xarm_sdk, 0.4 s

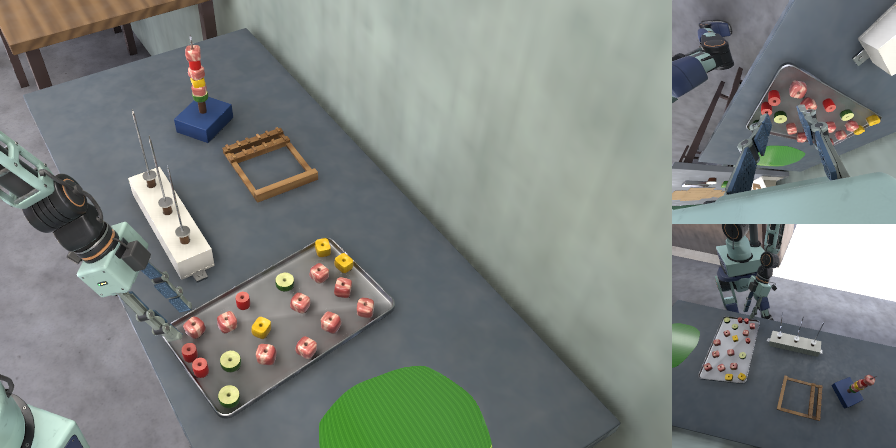R 359 -81 98, 9 -46 -88, 98 20 -1, 48. Base. Camera -187 -550 1042, 65 22 -73, 33 -95 1
arm.set_servo_cartesian([359.3, -81.1, 98.2, -179.4, 28.1, 102.1])
arm.set_gripper_position(296)
base.move(0.0, 0.0, 0.0)

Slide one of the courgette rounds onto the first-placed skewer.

arm.set_servo_cartesian([357.6, -162.2, 88.3, -179.2, 23.0, 93.9])
base.move(0.1, 0.2, 0.0)
